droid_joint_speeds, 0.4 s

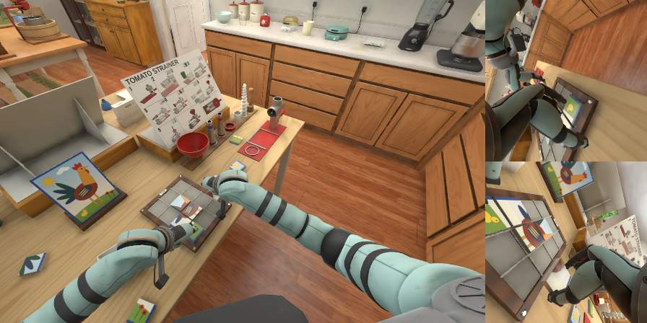R joints 33 15 -39 93 31 -74 23, 514 -24 72, 29 -16 -94, 70 70 10, 32, tips 12 7 105, 12 67 105, 5 37 53. L joints 20 35 -46 121 42 -78 21, 374 89 54, 24 17 -96, -52 85 2, 47, tips 13 1 104, 13 -79 106, 5 -37 62. Torso joints 315. Base. Camera 103 -20 645, 67 -17 -72, -23 -97 1

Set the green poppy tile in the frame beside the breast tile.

[0.32, -0.26, -0.26, -0.58, -0.15, 0.04, 0.23, 0.79, 0.000, 0.000, 0.000, 0.000, 0.000, 0.000, 0.000, 0.000, 0.000, -0.05, 1.11, -0.17, 0.37, 1.18, 1.02, -1.83, 0.42, 0.000, 0.000, 0.000, 0.000, 0.000, 0.000, 0.000, 0.000, 0.000, -0.001, 0.000, 0.000, 0.000]
